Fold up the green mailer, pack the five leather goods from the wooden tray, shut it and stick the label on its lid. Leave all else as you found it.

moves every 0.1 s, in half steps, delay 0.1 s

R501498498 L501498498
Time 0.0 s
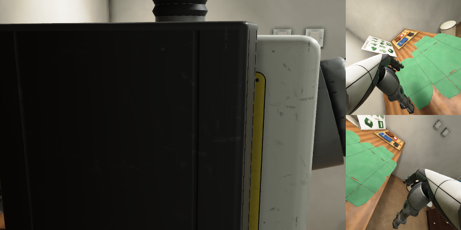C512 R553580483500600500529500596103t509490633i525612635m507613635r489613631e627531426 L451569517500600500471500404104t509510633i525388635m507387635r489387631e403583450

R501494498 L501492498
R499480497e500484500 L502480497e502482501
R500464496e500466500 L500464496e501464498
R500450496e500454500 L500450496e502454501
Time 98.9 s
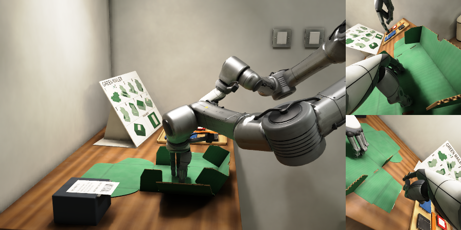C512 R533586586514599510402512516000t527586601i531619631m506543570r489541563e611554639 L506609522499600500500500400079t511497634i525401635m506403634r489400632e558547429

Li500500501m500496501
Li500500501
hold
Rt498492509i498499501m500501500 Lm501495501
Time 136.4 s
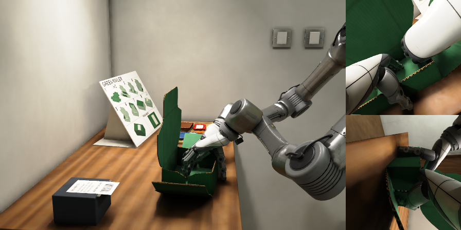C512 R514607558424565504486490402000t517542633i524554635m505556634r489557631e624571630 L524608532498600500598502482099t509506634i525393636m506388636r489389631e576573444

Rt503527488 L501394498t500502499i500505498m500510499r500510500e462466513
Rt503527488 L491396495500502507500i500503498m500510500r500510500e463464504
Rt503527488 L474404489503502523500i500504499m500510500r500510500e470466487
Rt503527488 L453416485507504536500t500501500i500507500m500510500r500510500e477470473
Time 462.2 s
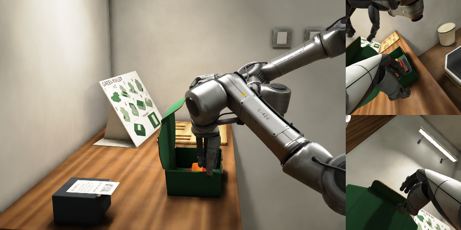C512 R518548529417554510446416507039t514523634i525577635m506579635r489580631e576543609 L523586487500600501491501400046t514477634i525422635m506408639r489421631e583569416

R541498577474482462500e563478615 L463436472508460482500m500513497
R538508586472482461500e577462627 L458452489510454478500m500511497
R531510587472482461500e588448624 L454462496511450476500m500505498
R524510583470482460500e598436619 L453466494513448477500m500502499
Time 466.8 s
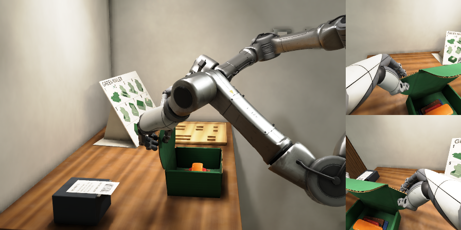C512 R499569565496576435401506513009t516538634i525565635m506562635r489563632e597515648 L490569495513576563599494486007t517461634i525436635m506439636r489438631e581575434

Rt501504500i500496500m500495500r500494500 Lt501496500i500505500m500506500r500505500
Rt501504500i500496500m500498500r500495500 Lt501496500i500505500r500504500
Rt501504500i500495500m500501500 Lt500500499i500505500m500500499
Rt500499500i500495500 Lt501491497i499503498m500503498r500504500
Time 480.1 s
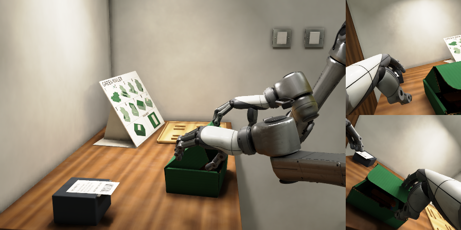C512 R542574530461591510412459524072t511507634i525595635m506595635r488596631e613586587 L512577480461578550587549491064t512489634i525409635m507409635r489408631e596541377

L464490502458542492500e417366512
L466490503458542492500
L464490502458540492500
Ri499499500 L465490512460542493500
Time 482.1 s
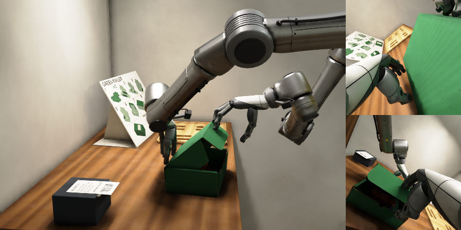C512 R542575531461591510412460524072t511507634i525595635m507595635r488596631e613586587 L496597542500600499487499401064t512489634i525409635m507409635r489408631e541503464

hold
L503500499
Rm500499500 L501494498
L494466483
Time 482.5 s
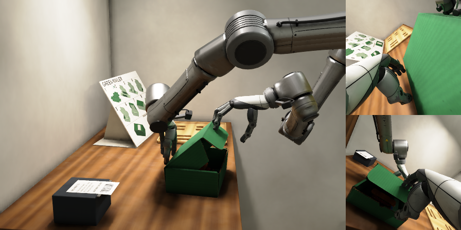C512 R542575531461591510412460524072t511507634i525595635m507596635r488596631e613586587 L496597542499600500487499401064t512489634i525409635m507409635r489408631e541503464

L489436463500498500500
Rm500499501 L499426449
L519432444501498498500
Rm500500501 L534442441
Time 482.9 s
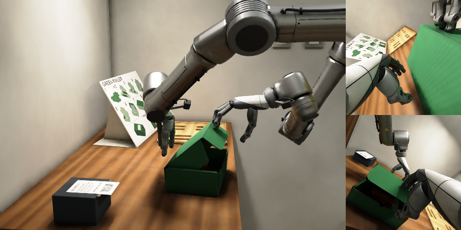C512 R542575531461591510412460524072t511507634i525595635m506595635r488596631e613586587 L494587535499600500488500401064t512489634i525409635m507409635r489408631e541493457

L545450438
L552454438
L554462443
Rm500501500 L546482460
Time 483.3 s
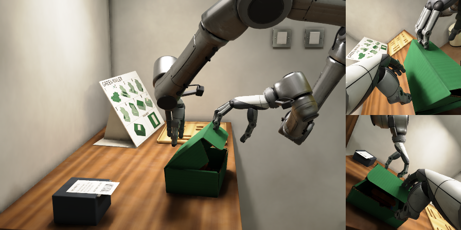C512 R542575531461591510412460524072t511507634i525595635m506594636r488596631e613586587 L503576522499600500489500401064t512489634i525409635m507409635r489408631e543479440

L538502478
L526512492
L515510497
L513506498
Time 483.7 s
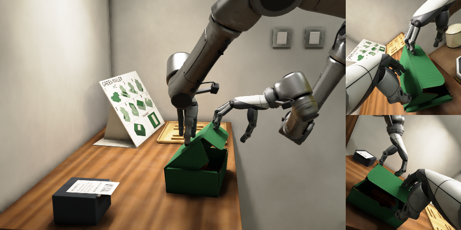C512 R542575530461592510412460524072t511507634i525595635m506595635r488596631e613586587 L511574516499600500489500401064t512489634i525409635m507409635r489408631e546475433

hold
hold
L504500500
Ri500500501m500502500
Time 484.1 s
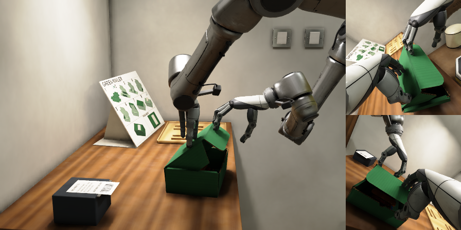C512 R542575530461592510412460524071t511507634i525595635m506594635r488596631e613586587 L512575516500600500489500401064t512489634i524408635m507409635r489408631e546475432

Li502501500
R502498501t500499500i500501500m500503500r500501500
R504492500t499496500i500506500m500505500r500505500
R503486499499500497500t499494500i500510499m500506500r500507500
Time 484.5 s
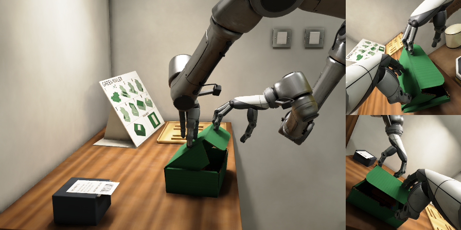C512 R542575530461592510412460524072t511507634i525594636m506596635r488596631e613586587 L512575516500600500489500401064t512489634i525409635m507409635r489408631e546475432

R488476505496498486500t499495500i500506500
R471472511493498475500
R462484510493498473500i500499500e456480480
R464504510493498475500e468484488 Li500501501
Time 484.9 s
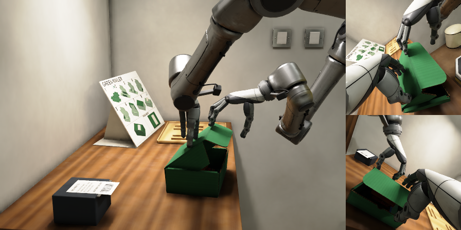C512 R540571531470595508408469524085t510501634i525603636m506602635r488602631e608584583 L512575516500600500489500401064t512489634i525409635m507409635r489408631e546475432

R477514508496500484500
R493516505498500492500
R503516502500500500500
R507514500
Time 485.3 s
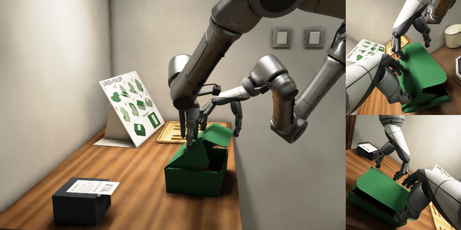C512 R535573532484599504404483524085t510500634i525601635m506602635r488603631e605582581 L512575516500600500489500401064t512489634i525409636m507409635r489408631e546475432

R507508500
Li500500499
hold
Rm500499500
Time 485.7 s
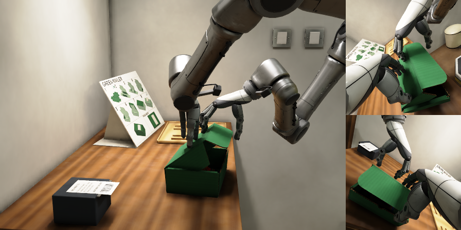C512 R535575532483598504405482524086t510500634i525602635m506603635r488603631e607583582 L512576516500600500489500401064t512489634i525410636m507409635r489408631e546476432

L497498505t500501500i500498500m500498500r500499500
L471500522t499505500i500495500m500495500r500495500
L445506544t499508500i500492500m500492500r500492500
L435522562r500494500
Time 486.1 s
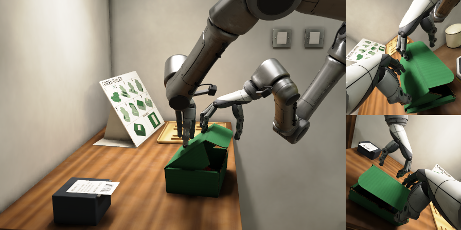C512 R536575532483598505405482524086t510500634i525603635m506603635r488603631e607583582 L508576519500600500489500401070t512492634i525406635m507406635r489405631e545477435

Rm500498500 L439536569
L451548569
Ri500498501 L465556565
Rm500499501 L486570561
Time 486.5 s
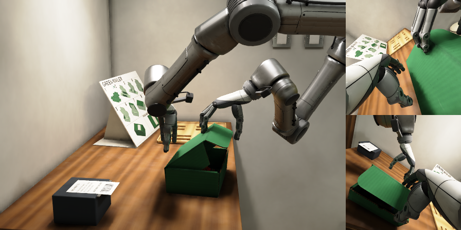C512 R535575532483598504405482524086t510500634i525602635m506602635r488603631e607583582 L495585533501600500489500401080t511497634i525401635m507401635r489401631e541489452

L505574551
Ri500498500 L510548531
hold
Rm500499500
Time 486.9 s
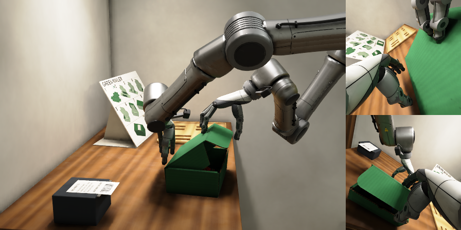C512 R535575532483598504405482524085t510500634i525602636m507602636r488603631e607583582 L494597542500600500489500401080t511497634i525401635m507401635r489401631e541503464

L504498498
L505500499
R500500500499500497500 L510504499
R497500501499500495500 L515506495
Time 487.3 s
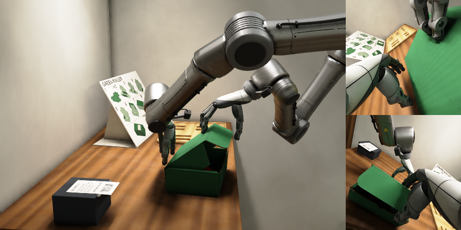C512 R535575532483598504405482524085t510500634i525602636m507602636r488603631e607583582 L495597542500600500489500401080t511497634i525401635m507401635r489401631e541503463

R492502502496500491500 L517504494
R487504502497500489500m500499500 L517500494
R490508501501500498500i499499500 L511498497
R497510501503500511500 L507498500
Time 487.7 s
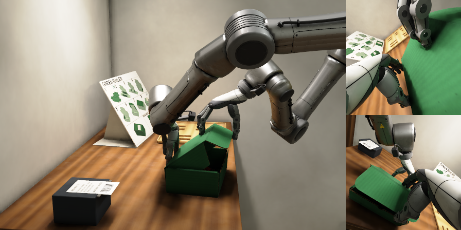C512 R533576533489599503404488524085t510499634i525601636m507601636r488603631e605583581 L498598541500600500489500401080t511497634i525401635m507401635r489401631e541502461

R496514502504500514500m500500499
R494516503502500513500
R491514504502500508500i501500500 Li500499500
R488514505t500503501
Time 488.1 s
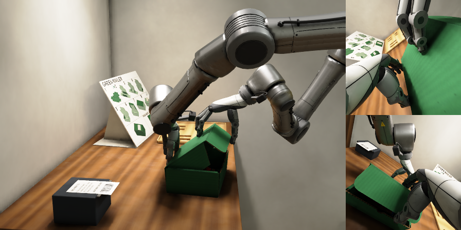C512 R531579533480598505405479524087t510498633i524601635m507601634r488603631e608584583 L498598541500600500489500401080t511497634i525401635m507401635r489401631e541502461

R485512505t501504501m500500501
R484510504498500496500
R484508504498500492500t501506501m500500501
R481508505497500489500t500505500i500497500m500498500r500497500e481490501
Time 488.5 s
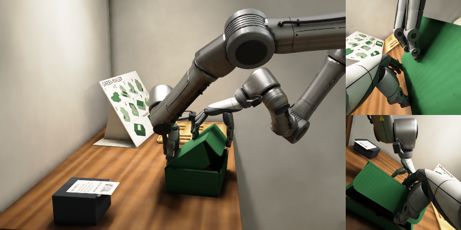C512 R528581534481598505405480524089t510497634i525602635m507602635r488603631e608584585 L498598541500600500489500401080t511497634i524401635m507401635r489401631e541502461

R480510507496500486500t500509501i499494501m500496500r500494500 Li501500501
R483510506495500485500t500512501i499493501m500495500r500494500
R489506503497500489500t500509502i500496501m500497501r500499500
Rt500506501r500499500
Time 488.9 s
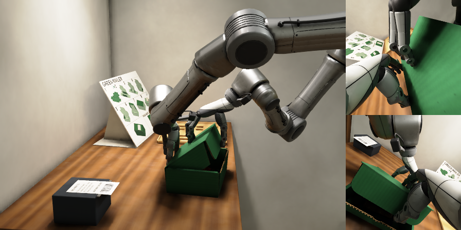C512 R524583535490599502404489524082t510501634i524599636m507599635r488597631e604582584 L498598541500600500489500401081t511497634i525400636m507401635r489401631e541502461

Rt499503500 Lt500499500
Rt499503500
R504504500500500500500t499505500i500498500m500499500r500499500 Li501501499
R510506499501500505500t499505500
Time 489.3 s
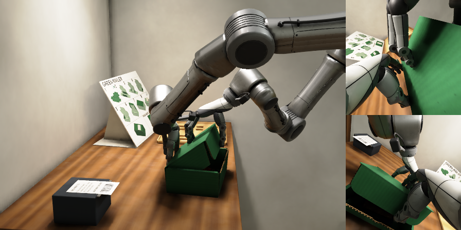C512 R524583535490600502404490524082t510500634i525599636m507599635r488597631e603581583 L498598541500600500489500401080t511497634i525400636m507401635r489401631e541502461

R517508498503500511500t499505500r500499500 Li500501499
R517512498503500511500t499504501
R515516497502500508500t499505500i500494500m500496499
R513518498501500505500t499505500m500495500
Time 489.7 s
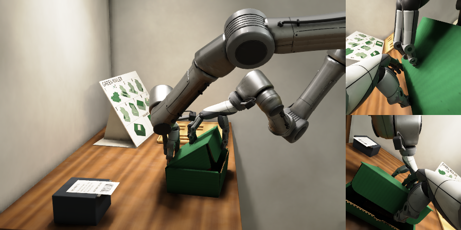C512 R526585535483599504405483524082t511502634i525600635m507600635r488596631e607583585 L498598541500600500489500401079t511497634i525402635m507401635r489401631e541502461

R513518498t498505500
R510516499t498505500r500499500 Li500499501
R507514500500500496500t498504500i500496501
R502514501499500495500t498505500r500499500
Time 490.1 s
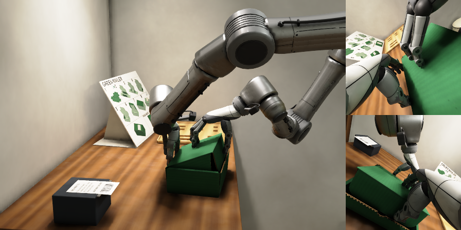C512 R527588534481598505405480524080t511502634i525598635m507600635r488595631e610585586 L498598541500600500489500401080t511497634i525401635m507401635r489401631e541502461

R501512503499500495500t498505500
R516496500496500486500t500507500i499497500m499497500r500499500
R533482496496500479500t500507501
R533492491495500481500t500506500i499496500m500496500
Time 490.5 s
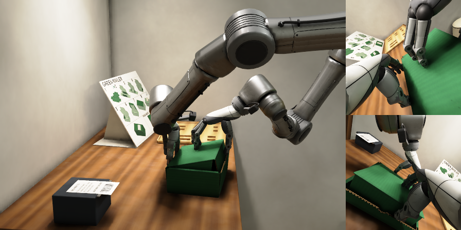C512 R530588534488599503404488524074t511507634i525596636m506598635r488594631e610585585 L498598541500600500489500401080t511497634i525401636m507401635r489401631e541502461

R523512492496500484500t500505500i500495500m500495500e500500493 L500492496
R514522496496500486500t500506500i500495500m500494500 L486462488
R507520500497500489500t499496499i501501499m500498500r500501500 L471430479
R505518499498500492500 L469414461500496500500
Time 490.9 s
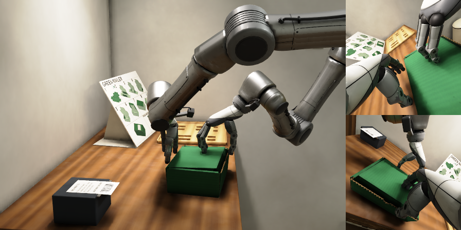C512 R534590533498600500403498525064t512513635i525593636m506594635r488594631e610585583 L496593539500600500489500401080t511497634i525401636m507401635r489401631e541500460

R503516499499500495500i500503500 L481418445502492501500
R503510499i500501500m500500501r500501500 L496438426508478502500
R503508499 L507460412513462505500
R501492498 L516476403516452505500
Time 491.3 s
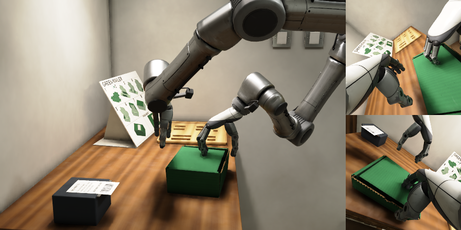C512 R534592533500600499403500524072t511507634i525595635m506596634r488595631e611586582 L493578526497600504501504400080t511497634i525401636m507401635r489400631e542487448

R503478499501500498500m500499502 L521480404518450506500
R503476499m500499501 L524484406518448506500
L526484407518448508500
Rm500500499 L526486407518448508500
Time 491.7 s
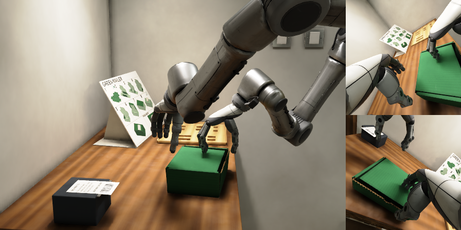C512 R534588533501600500403501524072t511507634i525595635m506595636r488596631e609585581 L496574506489598514538517409080t511497634i525401636m507401635r489400631e550484417

L523488407517450507500
L520490410518450508500
L513494417518450513500
L497502434519454520500
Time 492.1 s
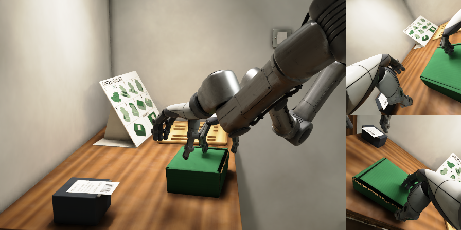C512 R535588533501600500403501524072t511507634i525595635m506595635r488596631e609585581 L500571486476595521567532433080t511497634i525401636m507401635r489400631e565493391

L478510450518458529500
L465518461518460533500t500501500e525598489
L460522470517460535500e517600503
L458522473516460537500e509602517
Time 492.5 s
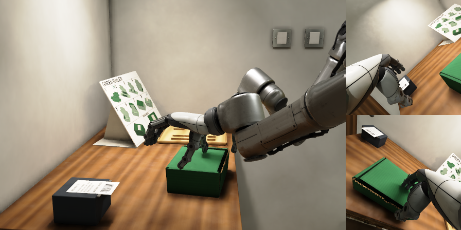C512 R535588533501600500403501524072t511507634i525595635m506595635r488596631e609585581 L494572475450584521575554462080t511497634i525401636m507401635r489400631e576511381

L458526473515462538500e504600530
L451542481513468533500e494594543
L444564489509474524500e487590555
L442580501505486515500e481578561
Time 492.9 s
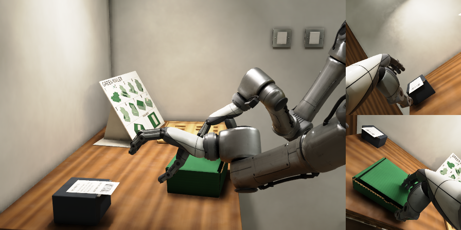C512 R535588533501600500403501524072t511507634i525595635m506595635r488596631e609585581 L482578469427567513566574487080t511497634i525401636m507401635r489400631e577530386

L448580510e480558558
L472552509
R503498502 L493520505498500499500
hold
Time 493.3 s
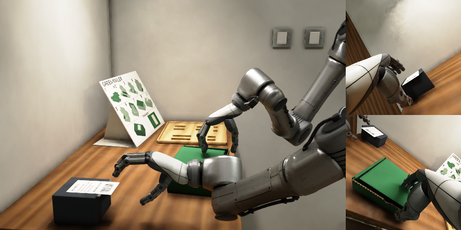C512 R534588533501600500403501524072t511507634i525595635m506595635r488596631e609585581 L473591469424564511563577491080t511497634i525401636m507401635r489400631e574542396

hold
hold
hold
L501498505
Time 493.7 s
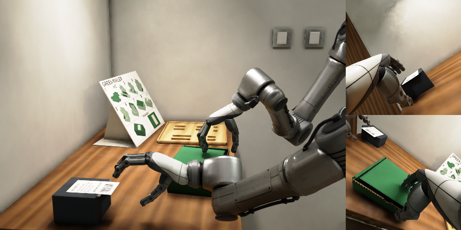C512 R535588533501600500403501524072t511507634i525595635m506595635r488596631e609585581 L473591469424564511563577491080t511497634i525401636m507401635r489400631e574542396

R501498503 L501498505
L501498505
hold
R503500502
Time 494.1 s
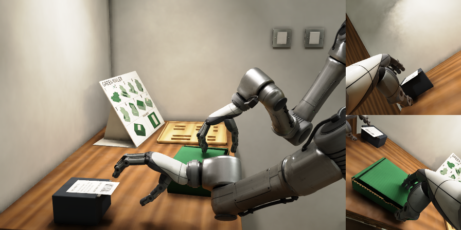C512 R534588533501600500403501524072t511507634i525595635m506595635r488596631e609585581 L473592470424564511563577491080t511497634i525401636m507401635r489400631e573543397

hold
L485500505t500497500i500501499m500503500r500503500
L451508513t501494500i500505499m500507500r500507500
L433510517t502491500i500508500m500510500r500510500
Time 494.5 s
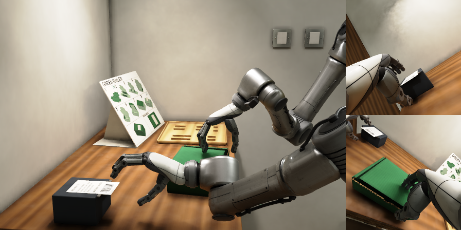C512 R535588533501600500403501524072t511507634i525595635m506595635r488596631e609585581 L470592470424564511563577491077t511496634i525402635m507403635r489402631e573543398

L445506512t502490500i500509500m500511500r500510500e472502541
L469498505t502489500i500510500m500510500r500510500
L490496501t502489500i500510500m500510500r500510500
Lt501491500i500510500m500504500r500505500
